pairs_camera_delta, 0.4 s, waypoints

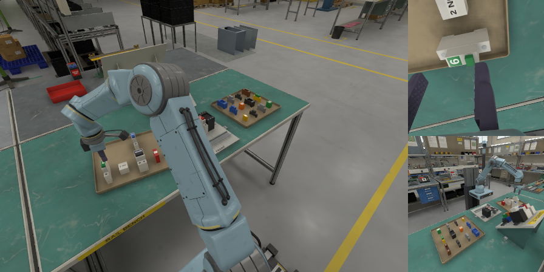R -359 76 709, 0 76 65, 45 58 -68, 54. Base. Camera 653, 0 -75 -66

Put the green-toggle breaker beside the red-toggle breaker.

position x=-13 y=+22 z=+6 rotation rx=+0.2 ry=+0.2 rz=+0.4 | base forward=+0 left=+0 turn_left=+0.0
